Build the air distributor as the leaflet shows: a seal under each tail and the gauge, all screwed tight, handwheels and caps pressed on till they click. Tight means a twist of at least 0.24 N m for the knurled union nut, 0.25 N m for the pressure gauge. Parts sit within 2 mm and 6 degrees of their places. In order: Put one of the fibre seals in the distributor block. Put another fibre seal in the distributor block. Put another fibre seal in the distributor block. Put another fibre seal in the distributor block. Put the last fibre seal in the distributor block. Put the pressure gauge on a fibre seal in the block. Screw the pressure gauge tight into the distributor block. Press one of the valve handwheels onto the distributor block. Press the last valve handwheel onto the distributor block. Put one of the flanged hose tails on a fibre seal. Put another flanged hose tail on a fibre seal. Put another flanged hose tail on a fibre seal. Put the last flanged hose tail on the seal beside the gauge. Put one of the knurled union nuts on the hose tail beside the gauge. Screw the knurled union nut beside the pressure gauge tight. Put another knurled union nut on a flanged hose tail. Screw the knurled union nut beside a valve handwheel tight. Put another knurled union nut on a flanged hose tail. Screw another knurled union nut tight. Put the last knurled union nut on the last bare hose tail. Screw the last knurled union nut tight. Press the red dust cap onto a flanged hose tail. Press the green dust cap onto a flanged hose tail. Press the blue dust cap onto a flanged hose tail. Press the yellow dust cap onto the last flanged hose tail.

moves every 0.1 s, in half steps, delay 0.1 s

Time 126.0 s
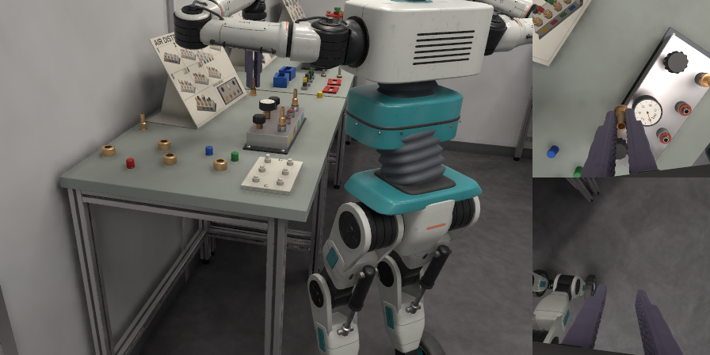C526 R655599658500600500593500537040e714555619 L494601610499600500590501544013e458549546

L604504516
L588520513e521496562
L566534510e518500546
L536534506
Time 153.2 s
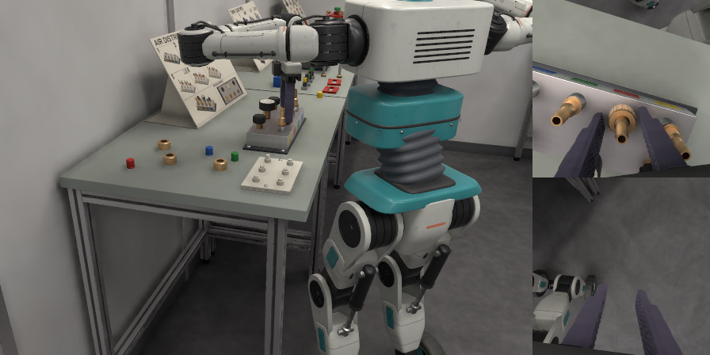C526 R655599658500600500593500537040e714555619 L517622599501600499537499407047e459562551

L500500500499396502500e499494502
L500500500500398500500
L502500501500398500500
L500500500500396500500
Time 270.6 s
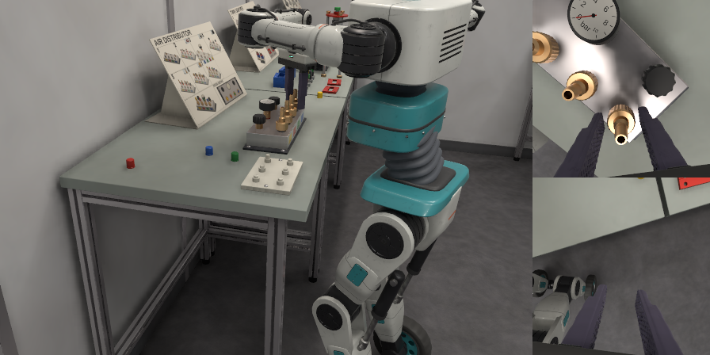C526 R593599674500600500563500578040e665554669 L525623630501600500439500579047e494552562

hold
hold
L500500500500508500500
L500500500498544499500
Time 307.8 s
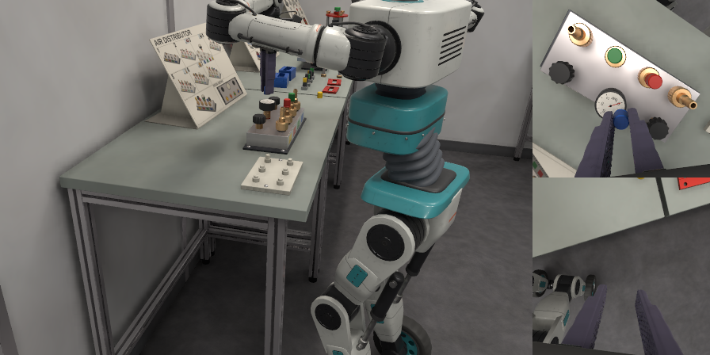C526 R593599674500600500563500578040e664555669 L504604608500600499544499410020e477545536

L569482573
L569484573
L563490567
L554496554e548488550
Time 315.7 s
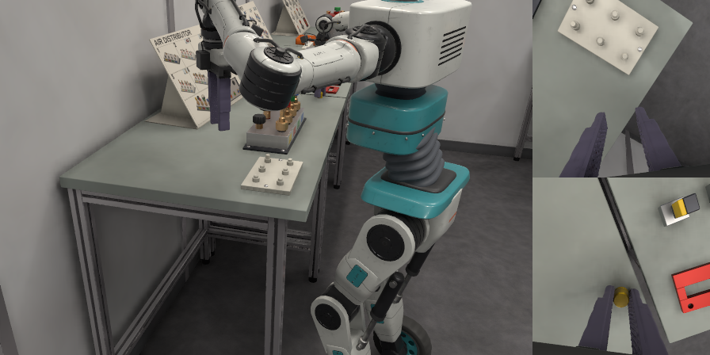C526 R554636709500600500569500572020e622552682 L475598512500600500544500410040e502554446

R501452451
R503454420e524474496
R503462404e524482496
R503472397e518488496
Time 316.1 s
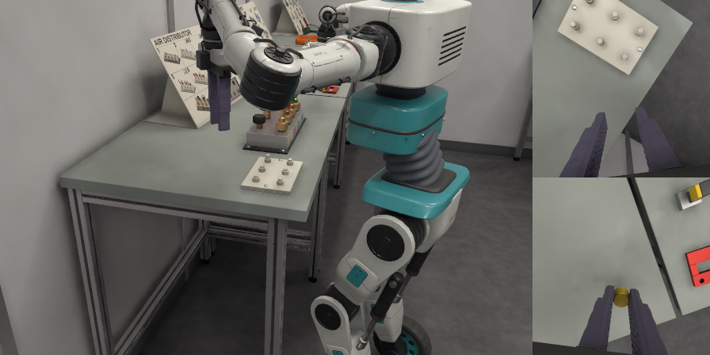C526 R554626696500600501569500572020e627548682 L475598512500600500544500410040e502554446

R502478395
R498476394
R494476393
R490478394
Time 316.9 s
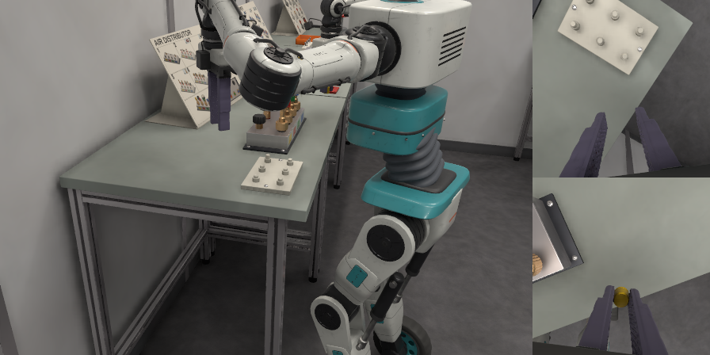C526 R551615650500600501569500572020e621542681 L475598512500600500544500410040e502554446

R465476401
R460476402
R456476403
R453476406
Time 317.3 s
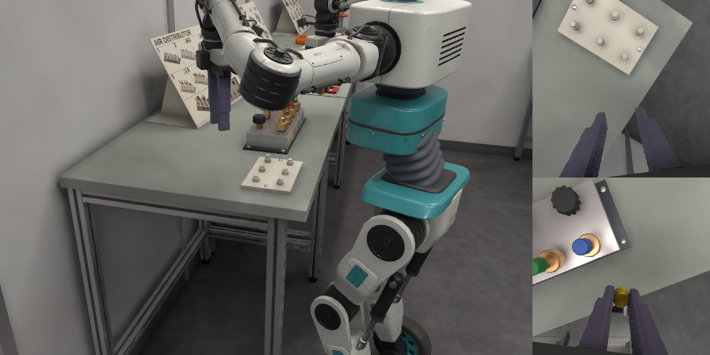C526 R544610628500600500569499572020e603535678 L475598512500600500544500410040e502554446

R448476409e409470455
R443476412e411472447
R440478415e416478442
R438478417
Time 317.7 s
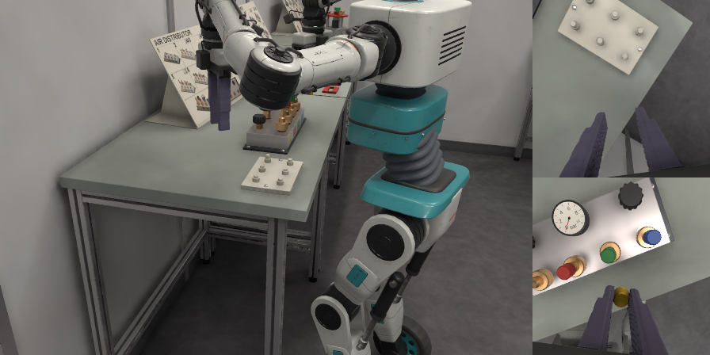C526 R533604608501600500569499572020e582529667 L475598512500600500544500410040e502554446

R435478418
R435480420
R437488427
R446498438
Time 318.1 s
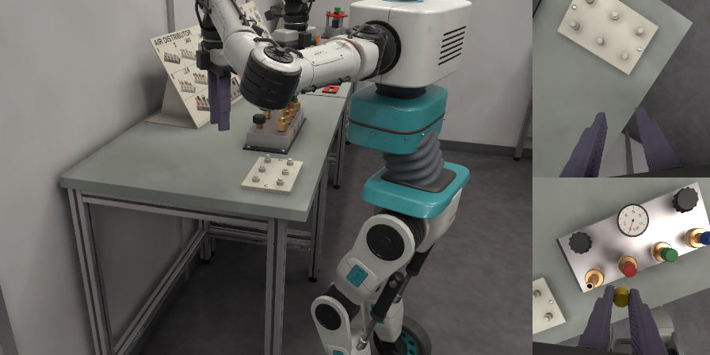C526 R519600590501600500569499572020e565526651 L475598512500600500544500410040e502554446

R469508463
R487514486
R498512499
hold
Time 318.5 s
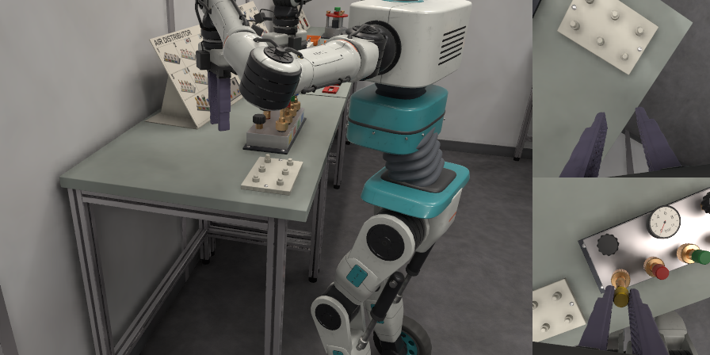C526 R513602582500600500569500572020e558527642 L475598512500600500544500410040e502554446

hold
hold
R498514499
R498528499
R498530499
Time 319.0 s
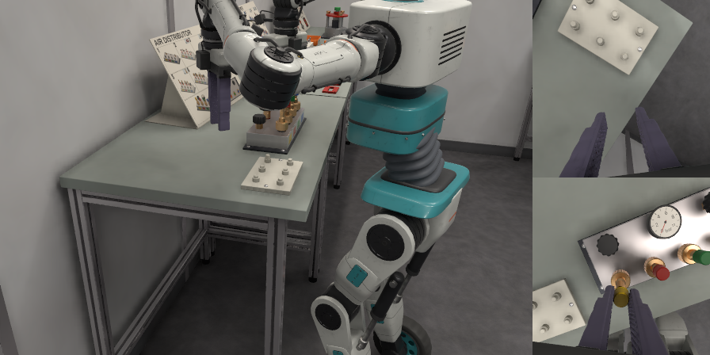C526 R513603582500600500569500572020e558528642 L475598512500600500544500410040e502554446

R501524498
R501522498
R500522500
R500520500
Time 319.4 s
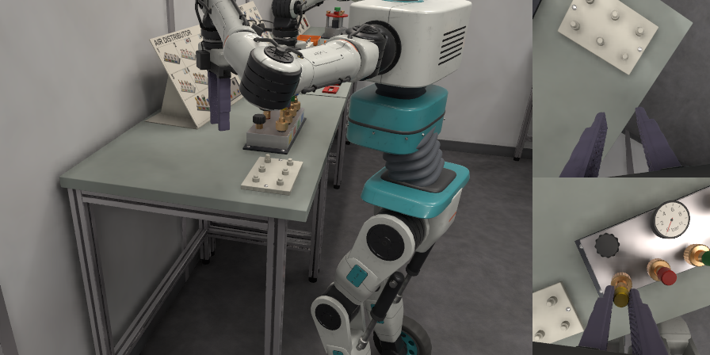C526 R513609582500600500569500572020e557531642 L475598512500600500544500410040e502554446

R500518500
R500512500
hold
hold
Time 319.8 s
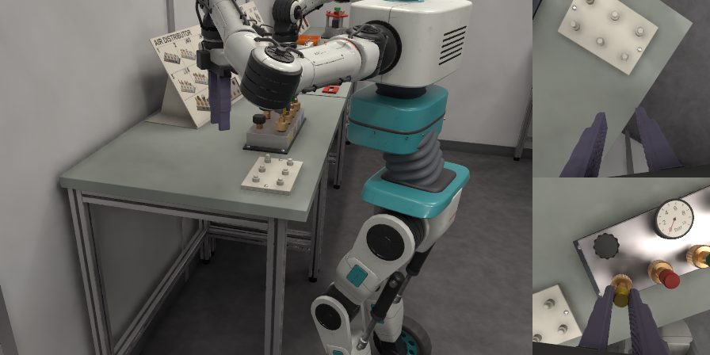C526 R513611582500600500569500572020e556532642 L475598512500600500544500410040e502554446

R500508500
R500504500500500500514
hold
hold
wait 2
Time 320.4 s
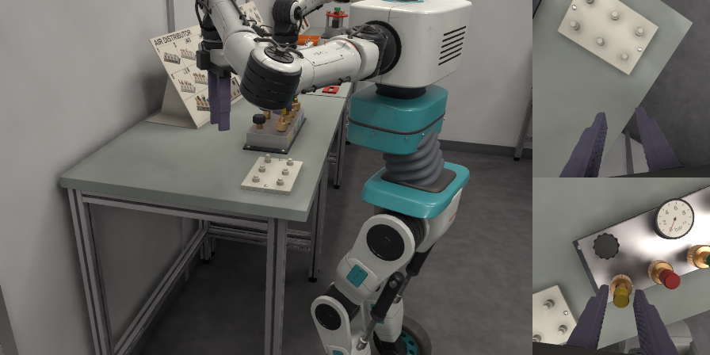C526 R513612582500600500569500572034e556532642 L475598512500600500544500410040e502554446

hold
R500496500
R500480500
R503464503500500500540
R520452518500500500540
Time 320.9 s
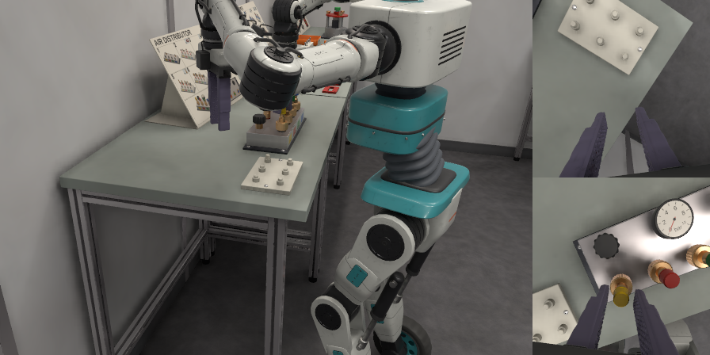C526 R513610582500600500569500572034e557531642 L475598512500600500544500410040e502554446

R540448538500500500540
R558456553498500499540
R570468563501500498540
R574474564501500498540
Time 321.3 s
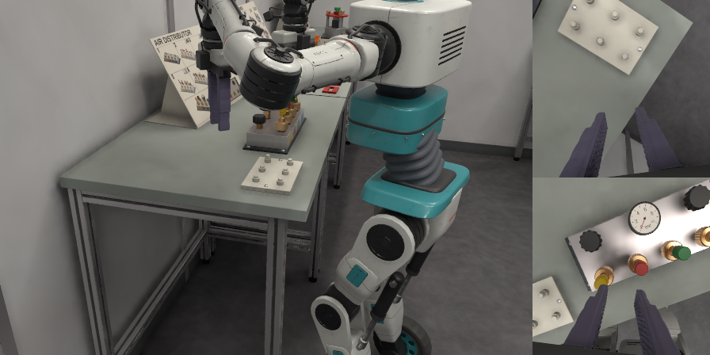C526 R521600590499600499569501572048e565526651 L475598512500600500544500410040e502554446

R574478564501500498530
R575482566
R575484568
R575484566
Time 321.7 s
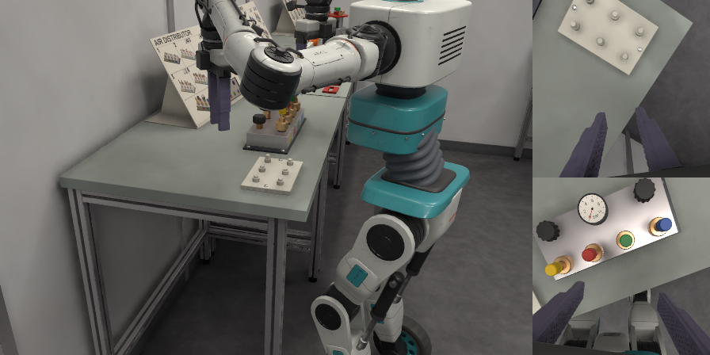C526 R537595604499600500569501572100e582524665 L475598512500600500544500410040e502554446

R577484567e601506542
R577484567e605510535
R575484568e606518529
R573484566
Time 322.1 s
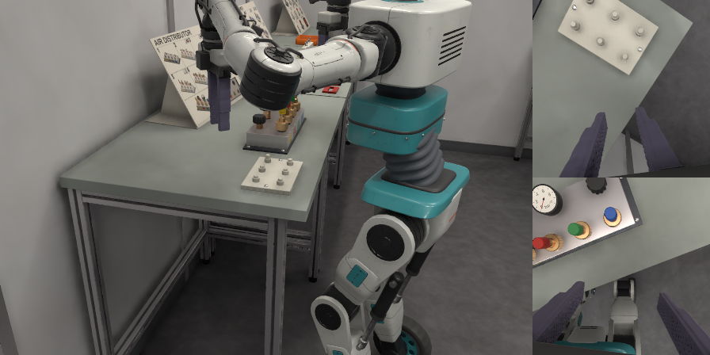C526 R553591619499600500569501572100e604526675 L475598512500600500544500410040e502554446

R569484560
R553488548
R535492532
R517496515
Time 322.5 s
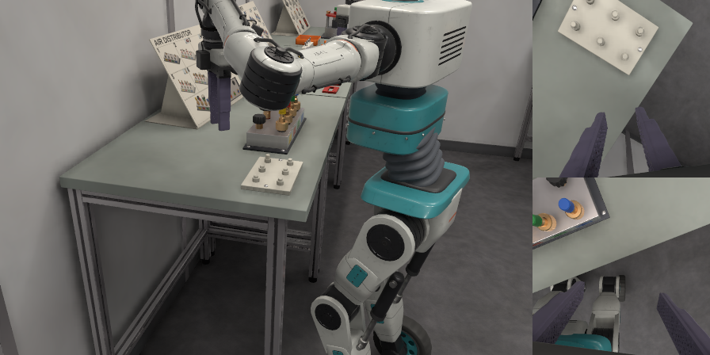C526 R567588632499600499569501572100e625532679 L475598512500600500544500410040e502554446

hold
hold
R499500502
hold
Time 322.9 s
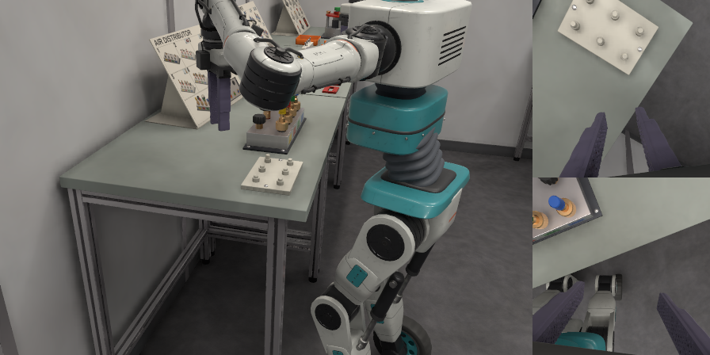C526 R569588634500600500569500572100e628533679 L475598512500600500544500410040e502554446

hold
hold
hold
hold
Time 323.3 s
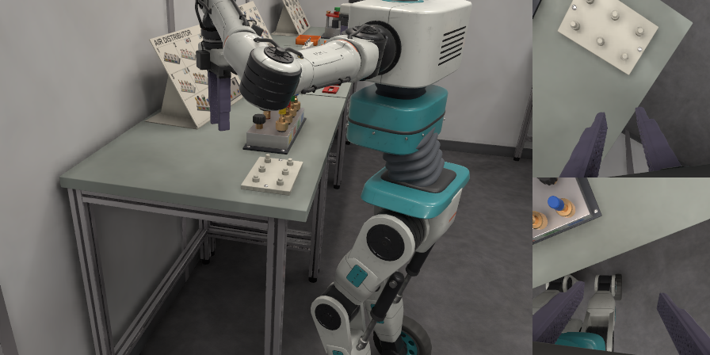C526 R569587634500600500569500572100e628533679 L475598512500600500544500410040e502554446

hold
hold
hold
hold
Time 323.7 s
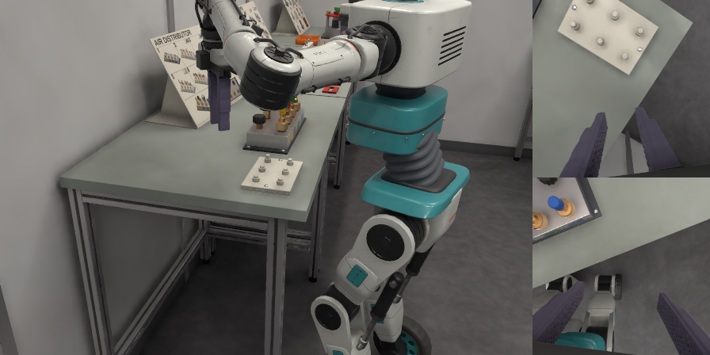C526 R569588634500600500569500572100e628533679 L475598512500600500544500410040e502554446

done
